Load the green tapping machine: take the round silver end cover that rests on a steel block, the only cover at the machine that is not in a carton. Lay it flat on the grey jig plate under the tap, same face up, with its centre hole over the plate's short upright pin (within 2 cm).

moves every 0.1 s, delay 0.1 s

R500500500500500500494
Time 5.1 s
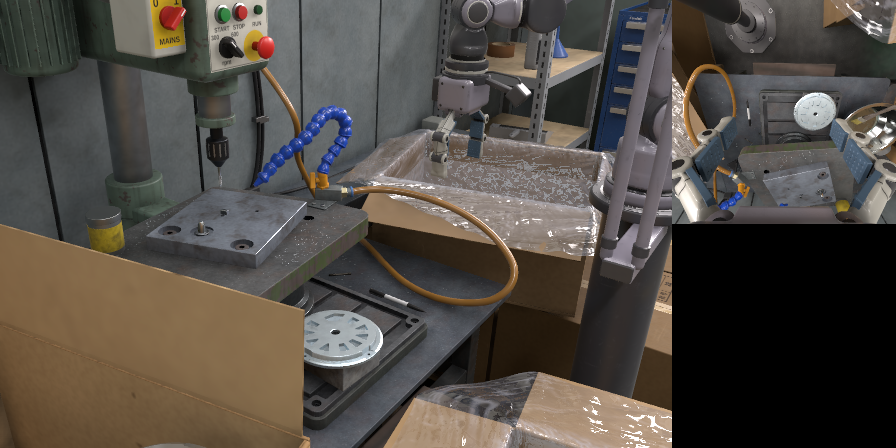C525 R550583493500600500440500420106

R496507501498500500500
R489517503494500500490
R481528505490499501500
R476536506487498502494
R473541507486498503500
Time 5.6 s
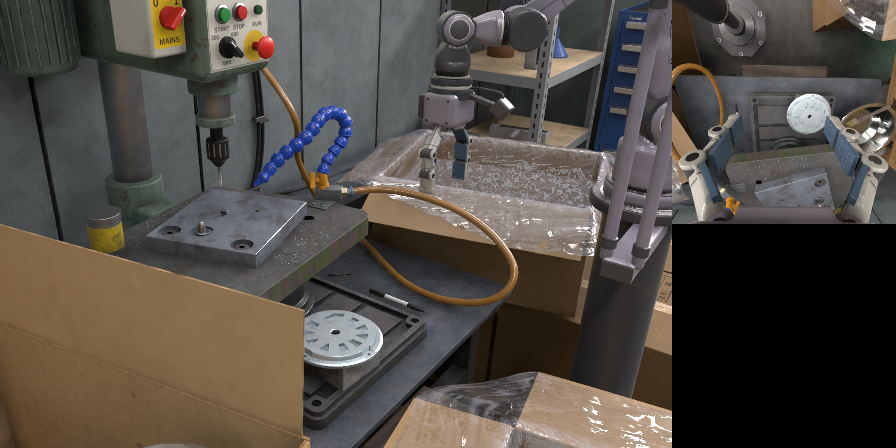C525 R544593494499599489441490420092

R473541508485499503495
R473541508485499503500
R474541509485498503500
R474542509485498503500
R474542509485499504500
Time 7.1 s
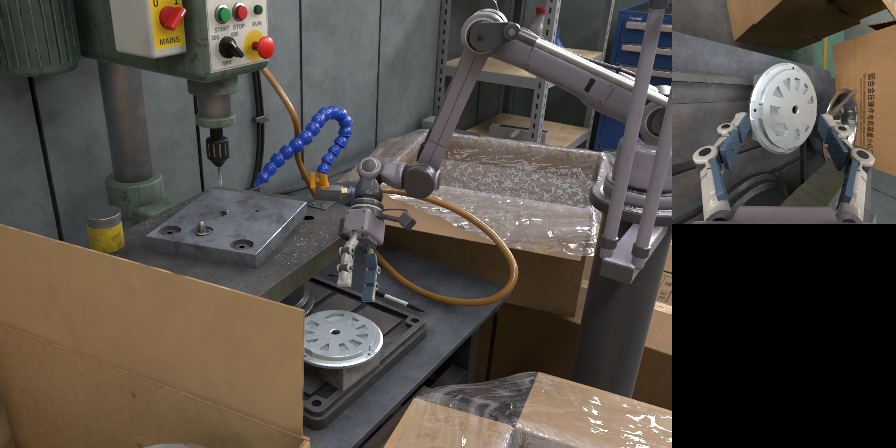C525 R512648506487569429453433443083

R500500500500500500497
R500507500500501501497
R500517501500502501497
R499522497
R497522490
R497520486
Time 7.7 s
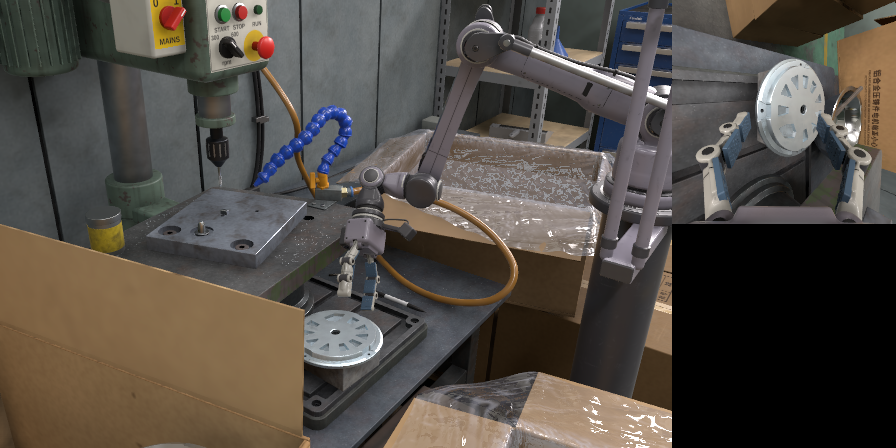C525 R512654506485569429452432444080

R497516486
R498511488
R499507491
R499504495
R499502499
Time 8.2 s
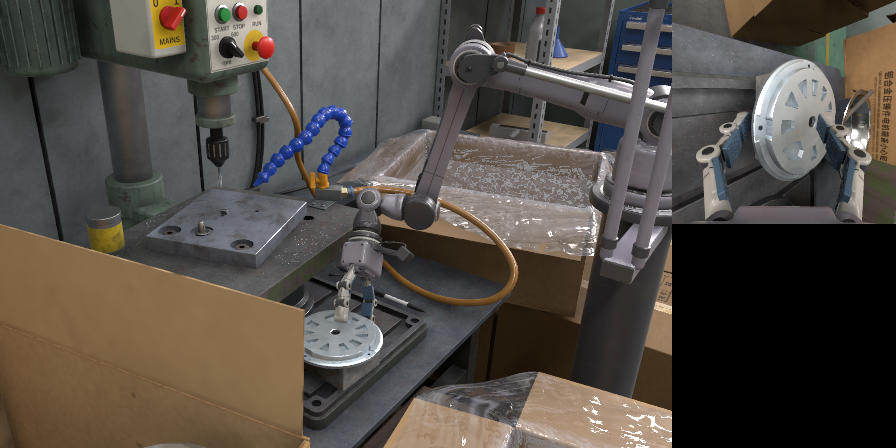C525 R510662499485569429452432444080

hold
R500500501500500500471
hold
hold
hold
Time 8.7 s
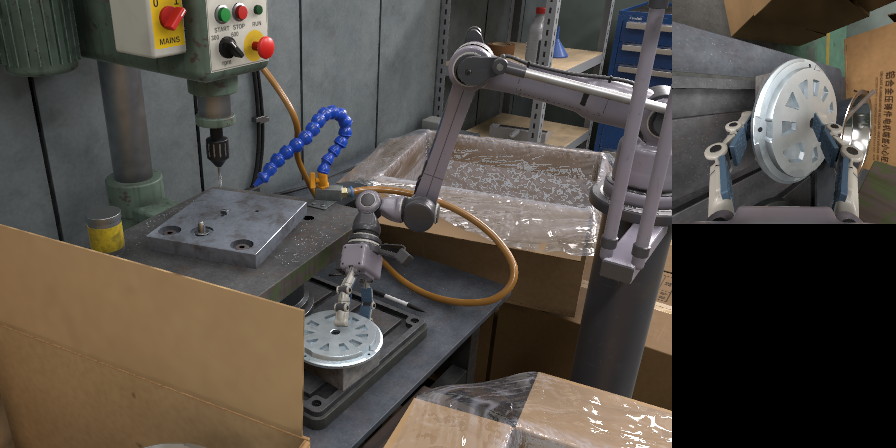C525 R510663499485569429452432444062

R500503499501500499490
R500499500501500499490
R502494502502500499490
R502488503501500500490
R502484502500500500490
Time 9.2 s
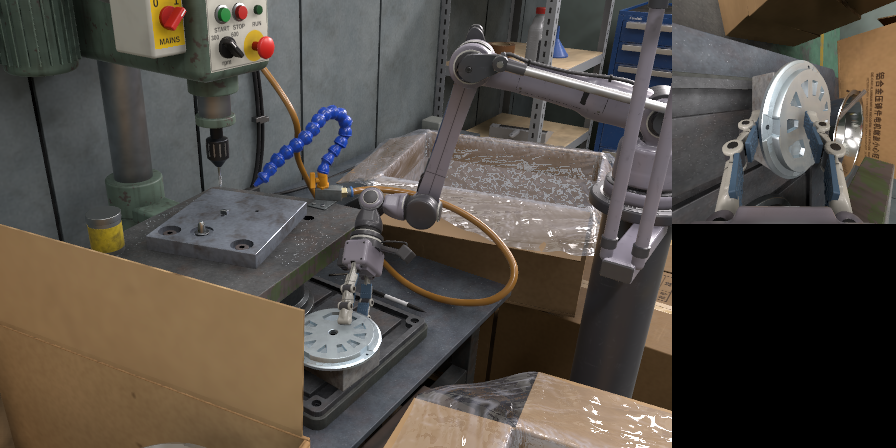C525 R511660499483567427454429446048

R501480500499500501490
R498478498498500501467
R496478494497500502500
R494479491497500502490
R497480490498500501490
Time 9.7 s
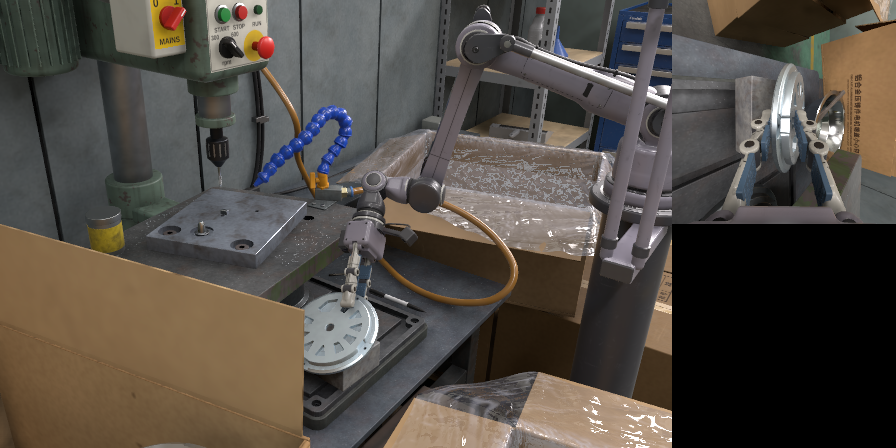C525 R510649498480562424458425450023

R501478488498501501490
R503474485497501502481
R504467482496502504500
R501460482495504505500
R497455482494506507500
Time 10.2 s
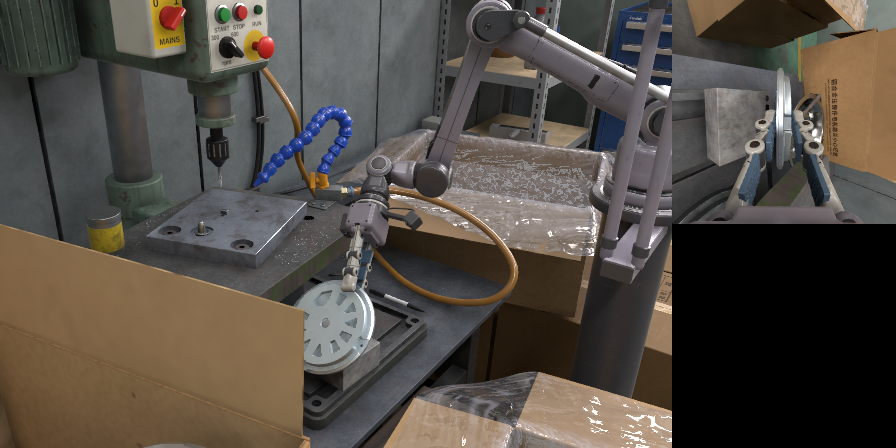C525 R510636491476558422460421454018

R493459485494508508500
R489467490495509508500
R485474496496509508500
R480478500496510509500
R475482503496512509500
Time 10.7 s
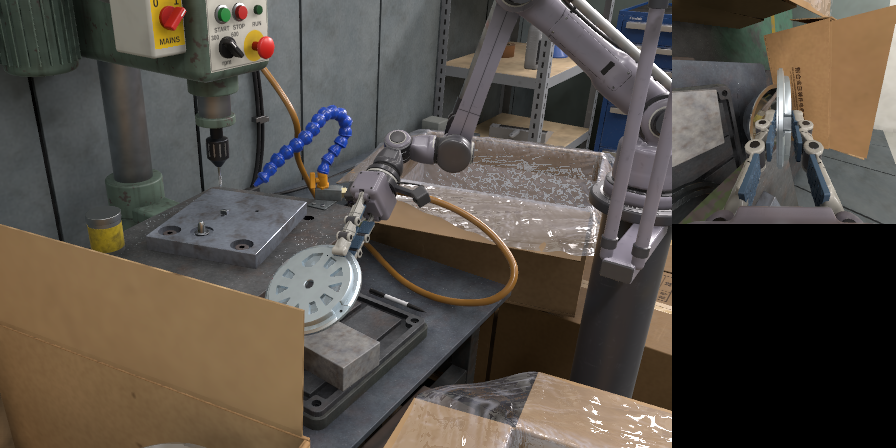C525 R505616484458548423464413466018

R470484505495514510500
R467487507496515510500
R465489509496515510500
R464492510496515511500
R464494511497516511500
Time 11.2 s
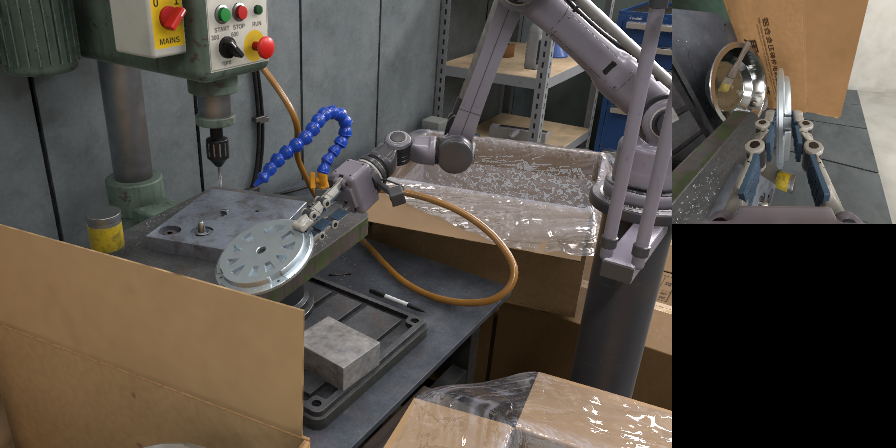C525 R489608487432534435472406480018

R465496511497515510500
R466498512496515510500
R469500511497515510500
R472501511497516510500
R474502510497516510500
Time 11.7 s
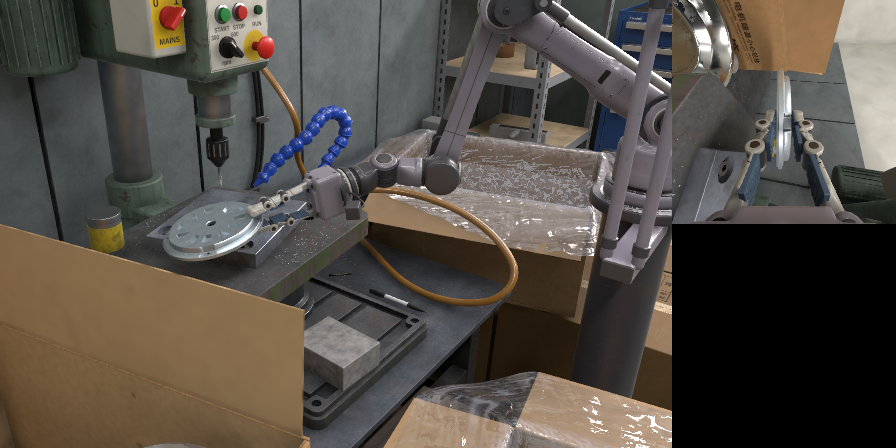C525 R470607494411517458485401492018

R477503510498516509500
R480505510498516507500
R484506510498517506500
R487506510498517505500
R489508510498517503500
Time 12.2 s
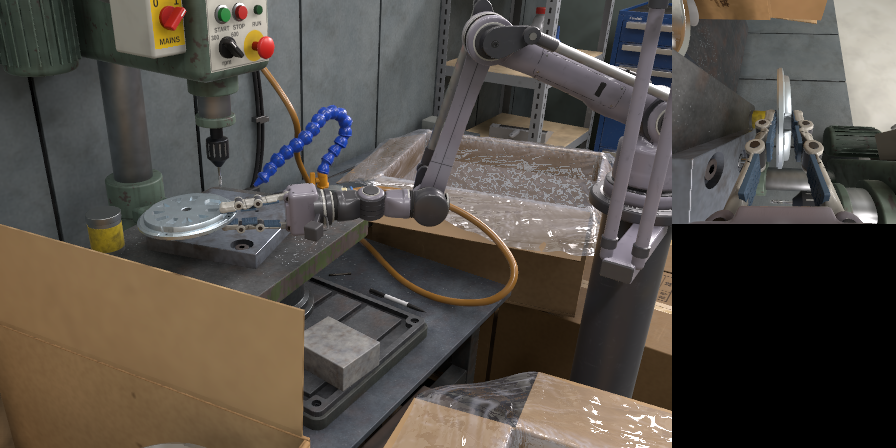C525 R458609499401503488498400499018

R491508510498517500500
R493507509498517498500
R494505511499517497500
R495504512500517496500
R497503512500515496500
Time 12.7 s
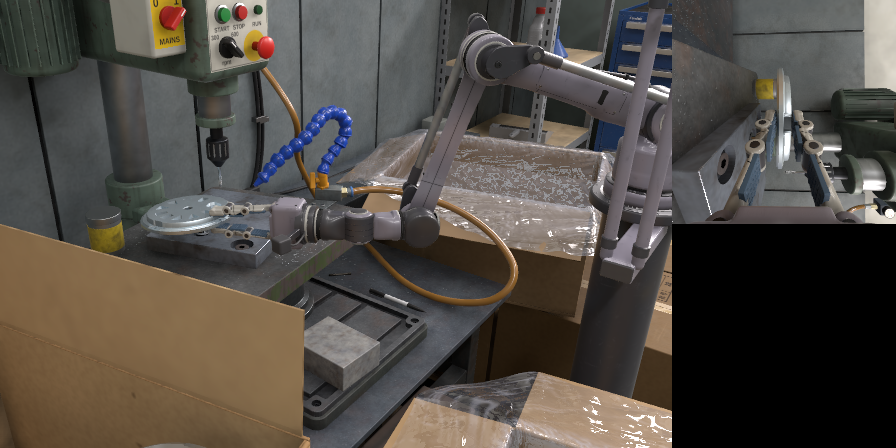C525 R453614505402505522496400504018

R498502512501513496500
R498501509501510496500
R498500507501507497500
R499499504501504499500
R500499501502501501500
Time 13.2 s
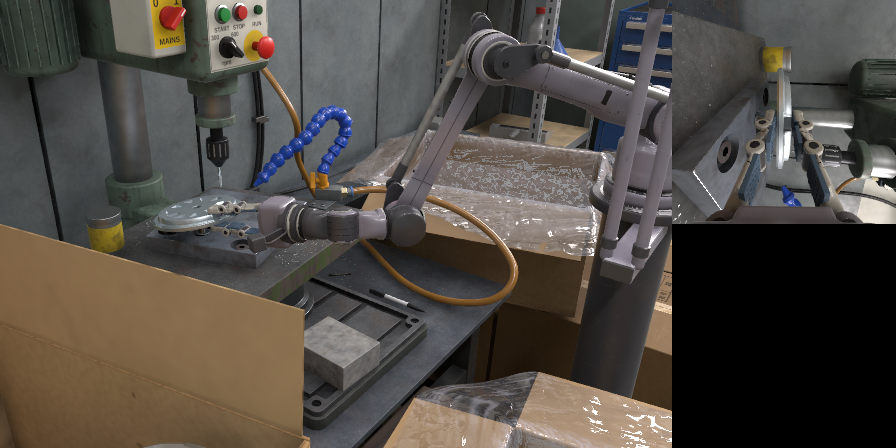C525 R452615511411515543487401507018

hold
hold
hold
R500499502
R500500504501500502500
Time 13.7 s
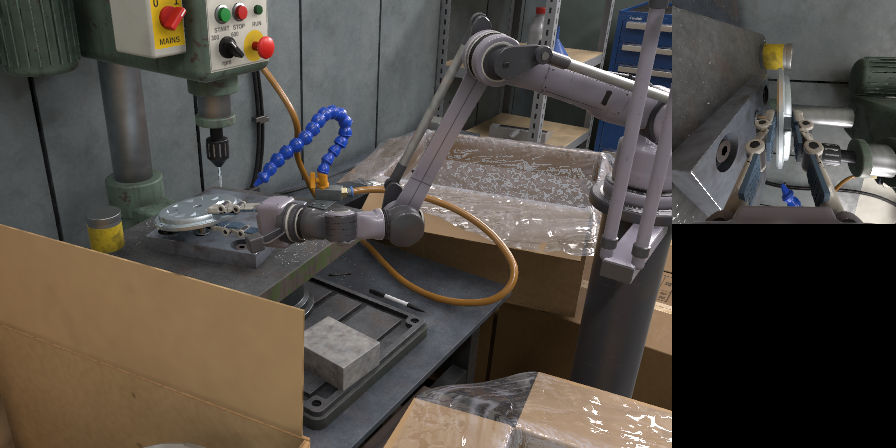C525 R452615511411514544487401506018

R499501505
R499502504
R500503504
R501504502
R500505501
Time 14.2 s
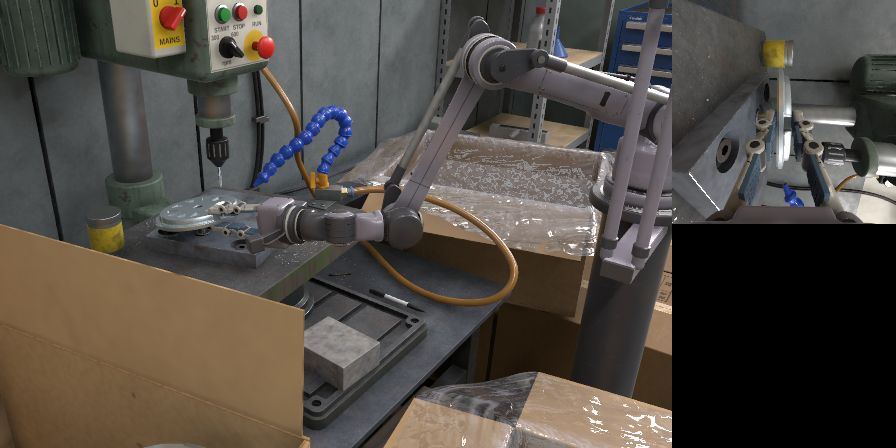C525 R451617513411514544488401506018

R500505500
R500504501
R500504500
R500504500
R500504500
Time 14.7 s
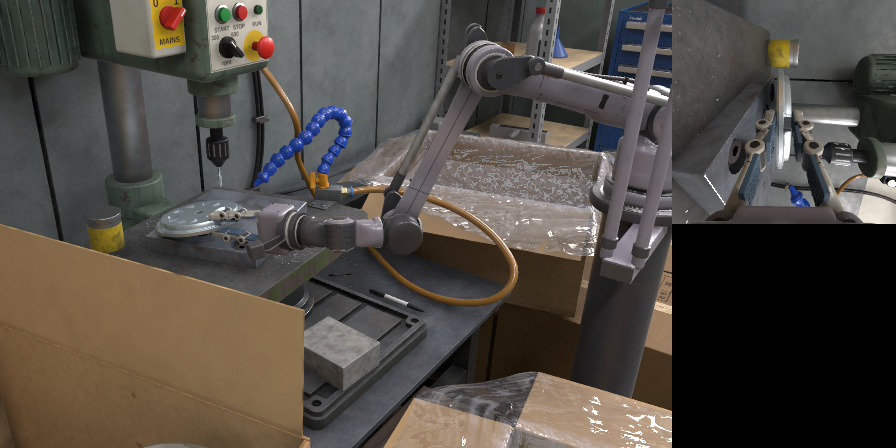C525 R451620514411514544488401506018

R500504500
R500503500
R500503500
hold
R500499500501500501500
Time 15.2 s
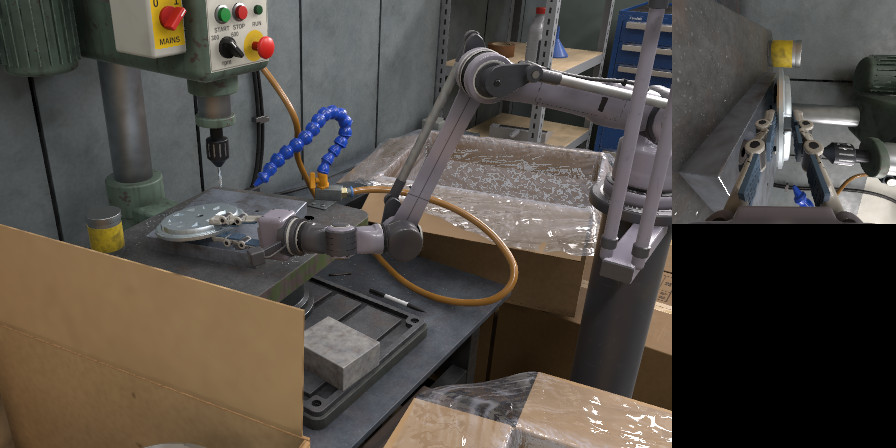C525 R452622513411512544489401505018

R500499501501500500500
hold
hold
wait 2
R498498500500500500510
R496497499499500499500
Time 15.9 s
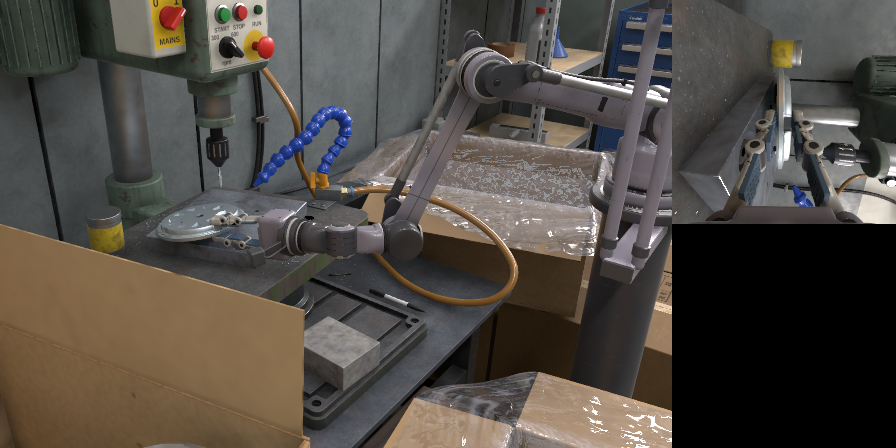C525 R452622513411513544489401505018

R492497496
R488497493500500500505
R485497490
R484497489
R484497489
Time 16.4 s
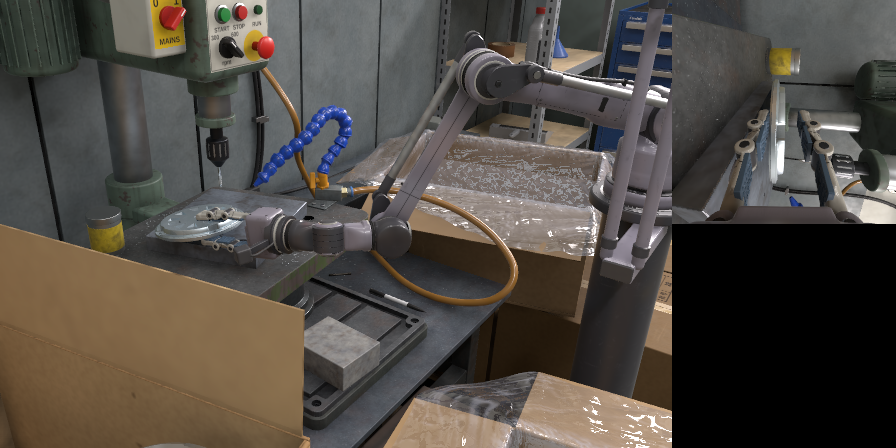C525 R446620510412514544487401506033

R486498490
R492502494500500500503
R497507499499500499500
R499510501499500498500
R499511501499500497500
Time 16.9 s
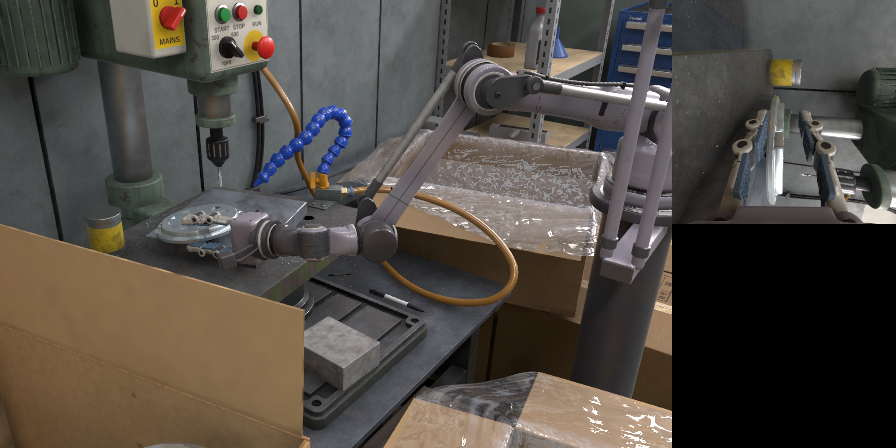C525 R441622507412516544486401507037

R500511501499500497500
R500509501499500498500
R500507501499500498500
R501505499
R506502494499500498500
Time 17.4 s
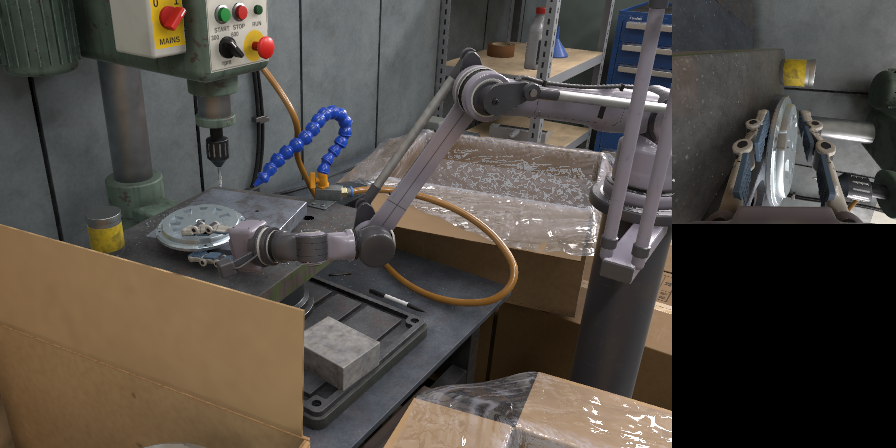C525 R441627508413520544482402509036

R512499487499500498500
R518495481498500497500
R522490476498500496512
R520479477497500493500
R515469481495500491529
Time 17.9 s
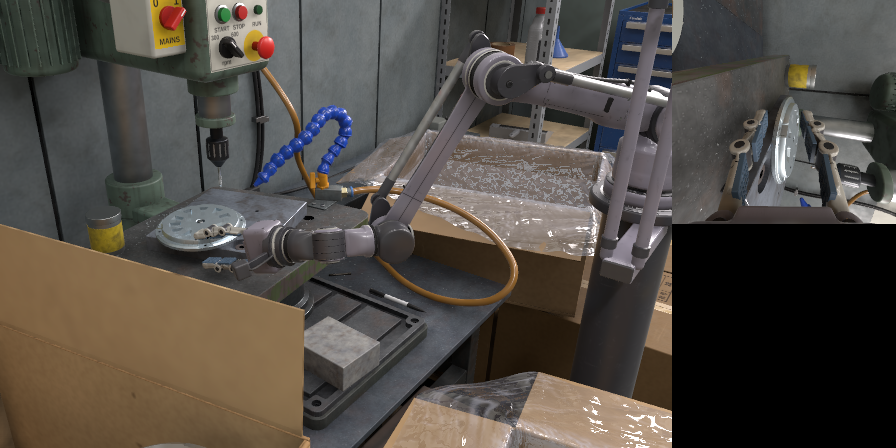C525 R449624498414527543476404512048

R509463487495500490500
R503463492495500490531
R497471497496500491500
R494481501497500494500
R495490502498500497500
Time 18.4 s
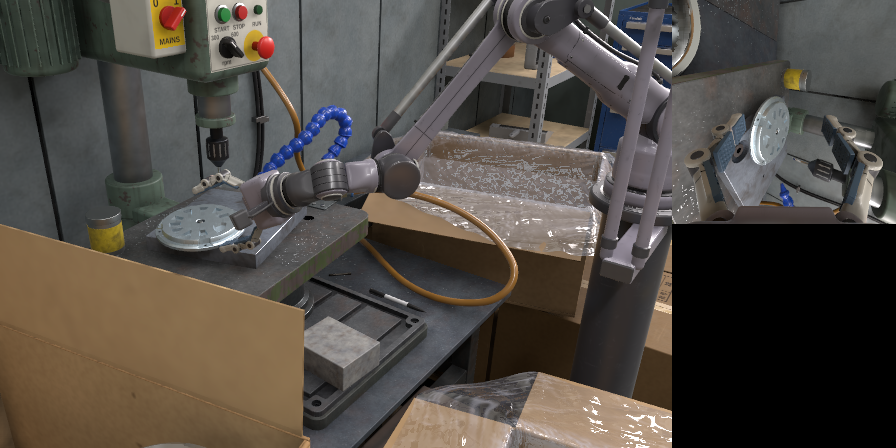C525 R451606493420546540459411520090

hold
hold
hold
hold
hold
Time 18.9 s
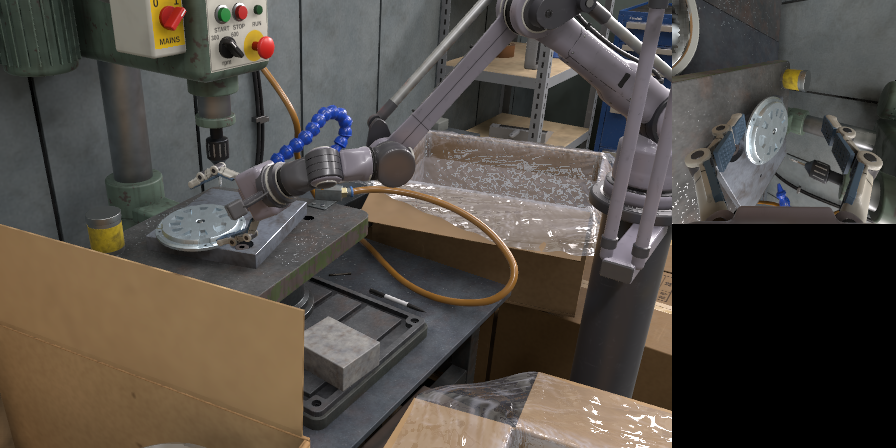C525 R451604493421547539458412521090

hold
hold
hold
hold
hold
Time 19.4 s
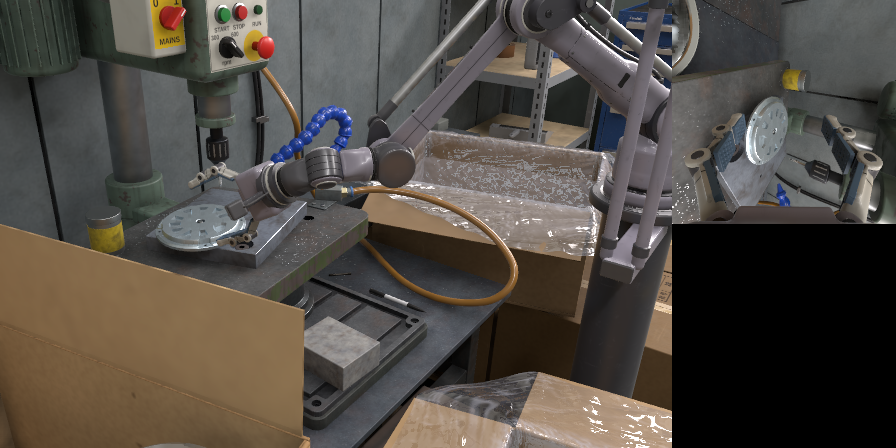C525 R451604493421547539458412521090

done
